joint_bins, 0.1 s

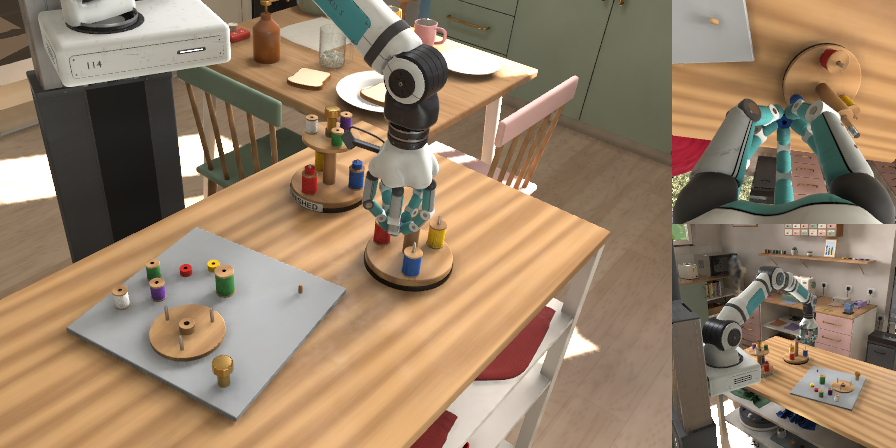R joints -25 56 65 0 59 -41, 678 290 134, 0 0 -100, 41 91 -1, 16, tips 0 -15 146, 14 -4 147, 10 13 146, -10 13 146, -15 -5 146. Torso joints 724. Base. Camera 1370 -234 754, -69 41 -59, 48 88 5

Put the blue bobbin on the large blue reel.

126 134 120 129 131 126 2 128 128 128 128 128 128 128 128 128 128 128 128 128 128 128 128 128 128 128
